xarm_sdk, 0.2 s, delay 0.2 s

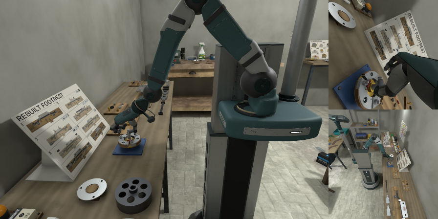R 6 -515 90, -27 -16 -95, 23 -97 9, 19, tips 17 23 107, 17 70 107, 6 44 74. Base. Camera 722 -265 508, -92 -9 -39, -8 100 -4
arm.set_servo_cartesian([6.0, -515.0, 90.0, 174.5, 17.2, 11.9])
arm.set_gripper_position(170)
arm.move_thumb(16.8, 22.8, 106.7)
arm.move_index(16.8, 70.5, 107.4)
arm.move_middle(6.3, 43.5, 74.2)
base.move(0.0, 0.0, 0.0)

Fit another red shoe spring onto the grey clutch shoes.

arm.set_servo_cartesian([22.9, -560.0, 118.9, 167.9, -6.8, -11.8])
arm.move_thumb(17.3, 22.4, 106.8)
arm.move_index(16.7, 70.5, 107.3)
arm.move_middle(6.3, 43.9, 73.6)
base.move(-0.1, 0.0, 0.0)
